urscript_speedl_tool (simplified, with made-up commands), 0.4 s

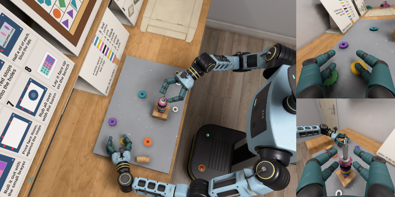R 98 1043 438, -75 38 -55, -59 0 81, 37, tips 19 -27 131, 19 27 131, -19 25 130, -19 -25 130. L -129 1204 272, -23 38 90, 97 15 19, 48, tips 19 32 131, 19 -32 131, -19 -32 131, -19 32 131. Base. Camera 1264, 1 93 38, 100 -1 0

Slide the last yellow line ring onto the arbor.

right: speedl(in_tool([-0.160, 0.065, -0.116, 0.55, 0.01, -0.22]), a=5)
right: rq_move(169)
right: set_thumb([0.000, 0.000, 0.000])
right: set_index([0.000, 0.000, 0.000])
right: set_middle([0.000, 0.001, 0.003])
right: set_ring([0.000, 0.000, 0.000])
left: speedl(in_tool([0.047, 0.000, 0.005, 0.26, -0.02, -0.12]), a=5)
left: rq_move(144)
left: set_thumb([0.000, 0.000, 0.000])
left: set_index([0.000, 0.000, 0.000])
left: set_middle([0.000, 0.000, 0.000])
left: set_ring([0.000, 0.000, 0.000])
set_base([0.000, 0.000, 0.000])
